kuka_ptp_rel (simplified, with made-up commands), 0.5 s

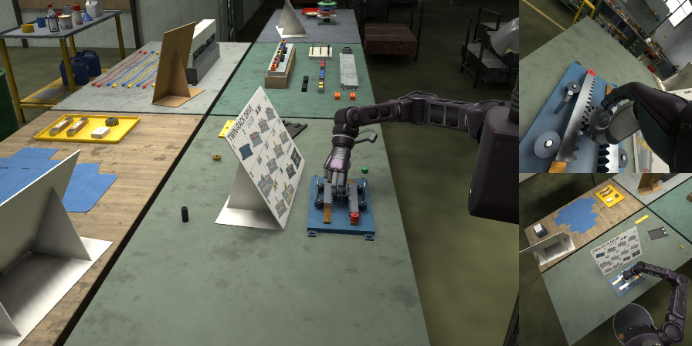R joints 73 48 -75 103 105 -64 -40, 454 -80 58, -3 3 -100, 2 100 3, 45, tips 13 11 105, 20 68 106, 5 68 106, -8 34 54, -18 33 49. Torso joints 648. Base. Camera 185 1112 739, 35 -81 -46, -92 -39 -2

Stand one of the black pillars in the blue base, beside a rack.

PTP_REL {A1 5.25, A2 5.11, A3 1.94, A4 1.85, A5 3.06, A6 -1.97, A7 5.38}
GRIP(32.1)
SET_thumb({thumb_x 0.0, thumb_y 6.2, thumb_z -1.0})
SET_index({index_x -1.0, index_y -6.8, index_z -1.0})
SET_middle({middle_x -0.1, middle_y -6.5, middle_z -0.9})
